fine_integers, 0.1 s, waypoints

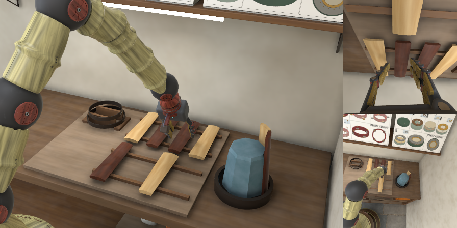R 715 54 77, 47 17 -87, -45 89 -7, 66. Base. Camera -133 -713 839, 62 59 -52, 70 -72 1
71542,5356,7682,-6293,25437,747,6575,0,0,0

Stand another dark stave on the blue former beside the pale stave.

71976,6056,6682,-4978,25788,1231,6576,55,7,0
